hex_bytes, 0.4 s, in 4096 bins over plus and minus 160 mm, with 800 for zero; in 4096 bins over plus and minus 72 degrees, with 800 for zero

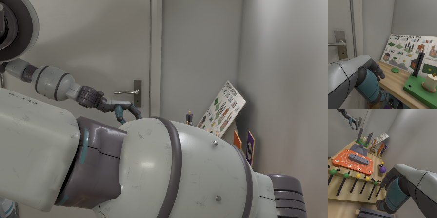R 192 458 542, 5 99 13, 38 -14 92, 42, tips 21 27 153, 29 89 155, 6 89 154. L -125 499 1467, 58 76 -28, -63 20 -75, 40, tips 22 -28 153, 30 -88 154, 5 -88 155. Base. Camera 1414, 1 27 96, 100 -2 0

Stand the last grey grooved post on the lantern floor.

72E658AB17F7818740A61800800800800800800800800800800800800800800800AA7800800800800800800800800800800800800
